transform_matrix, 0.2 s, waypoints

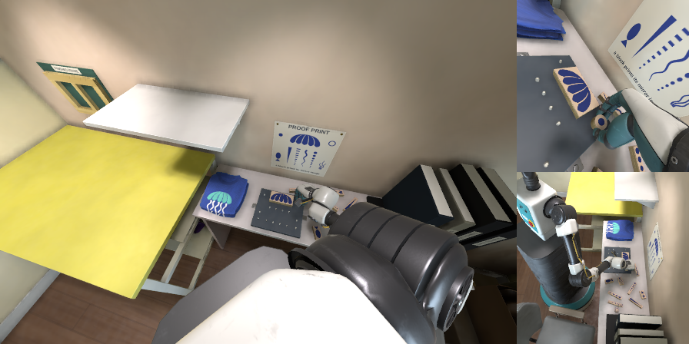R 282 -456 40, 1 3 -100, 95 -32 0, 22, tips 16 27 124, 24 64 126, 6 64 125, -10 43 56, -22 42 51. Base. Head -34 52. Camera 55 -48 806, 51 -35 -79, -57 -82 0
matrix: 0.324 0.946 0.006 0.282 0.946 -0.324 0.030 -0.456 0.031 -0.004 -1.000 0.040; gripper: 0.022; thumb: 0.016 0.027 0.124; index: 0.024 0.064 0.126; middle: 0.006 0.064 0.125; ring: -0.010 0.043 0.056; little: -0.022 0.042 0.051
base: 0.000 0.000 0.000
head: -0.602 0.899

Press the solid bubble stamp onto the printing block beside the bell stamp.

matrix: 0.324 0.946 0.007 0.279 0.946 -0.324 0.031 -0.458 0.031 -0.003 -1.000 0.027; gripper: 0.007; thumb: 0.020 0.060 0.110; index: 0.021 0.044 0.119; middle: 0.006 0.049 0.119; little: -0.021 0.041 0.051
head: -0.599 0.899
